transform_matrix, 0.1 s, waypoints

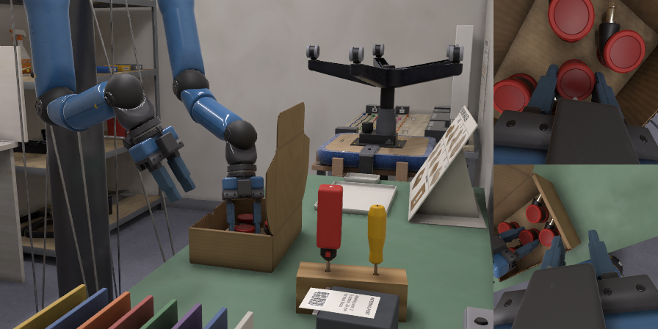R 494 -244 179, 42 23 -88, -1 -97 -26, 35. L 511 -45 41, 22 -26 -94, -75 -66 0, 49. Base. Camera 1255 -1111 486, -56 80 -22, 82 57 0
right matrix: 0.905 -0.010 0.425 0.494 -0.119 -0.966 0.230 -0.244 0.408 -0.258 -0.876 0.179; gripper: 0.035
left matrix: 0.620 -0.752 0.223 0.511 -0.707 -0.659 -0.258 -0.045 0.341 0.002 -0.940 0.041; gripper: 0.049
base: 0.000 0.000 0.000

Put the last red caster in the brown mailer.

right matrix: 0.905 -0.010 0.425 0.494 -0.118 -0.966 0.230 -0.244 0.408 -0.258 -0.876 0.179
left matrix: 0.629 -0.746 0.221 0.511 -0.701 -0.666 -0.254 -0.045 0.337 0.004 -0.942 0.041; gripper: 0.065
base: 0.000 0.000 -0.001
